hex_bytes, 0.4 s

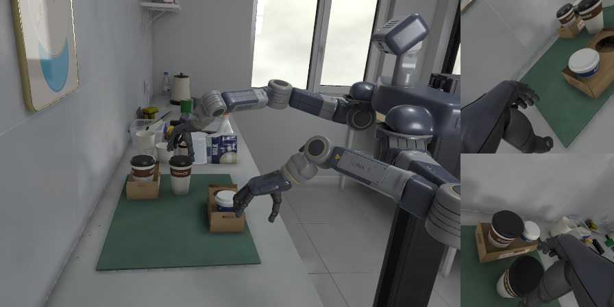R -152 423 1177, -7 100 5, -78 -9 62, 96, tips 15 -9 124, 21 102 125, 4 103 125, -13 104 122, -27 99 105. L 92 446 810, -14 99 2, 98 14 -17, 68, tips 15 -6 124, 21 -89 126, 4 -88 125, -12 -89 122, -27 -90 109. Base. Camera 584, 2 33 94, 100 -6 0

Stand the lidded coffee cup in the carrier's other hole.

7FA7EA9598008008000008008008008008008008008008008008008008008008008008008008008008004A1800800800800800800800800800800800800800800800800800800
